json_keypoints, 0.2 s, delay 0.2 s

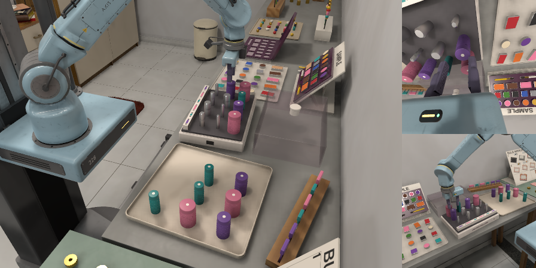R 461 403 138, 1 0 -100, -7 100 0, 40. Camera 692 -574 633, -26 75 -61, 94 33 0
{"arm": {"points": [460.2, 402.3, 258.5, 463.4, 372.8, 138.4, 459.5, 432.4, 138.5]}}

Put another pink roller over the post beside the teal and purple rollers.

{"arm": {"points": [484.2, 326.8, 294.8, 486.6, 293.0, 174.8, 482.3, 360.7, 174.8]}}
